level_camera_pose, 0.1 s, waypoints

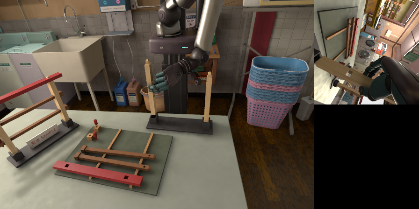R -49 384 723, -92 35 20, -21 3 -98, 25, tips 16 27 125, 21 67 126, 3 68 126, -10 40 66, -22 39 60. Base. Camera 590, -4 55 83, 100 8 0
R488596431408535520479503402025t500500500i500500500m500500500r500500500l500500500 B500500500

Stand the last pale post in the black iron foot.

R487597431408535520479503402011t502518495i500488497m500497499r500499500
